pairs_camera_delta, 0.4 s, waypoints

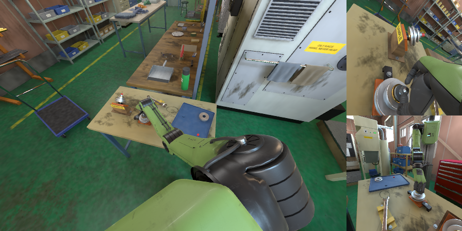R -220 -9 865, 8 53 84, -70 -57 43, 13, tips 15 27 107, 17 66 108, 7 44 74, -10 41 66. Base. Head -32 54. Camera 1614, 0 -59 -81

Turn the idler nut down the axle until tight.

position x=+4 y=+13 z=-10 rotation rx=+0.2 ry=-0.5 rz=-0.1 grip=-2 thumb thumb_x=+3 thumb_y=+1 thumb_z=+0 index index_x=+0 index_y=+0 index_z=+0 middle middle_x=+0 middle_y=+0 middle_z=+0 ring ring_x=+0 ring_y=+0 ring_z=+0 | base forward=+0 left=+0 turn_left=+0.1
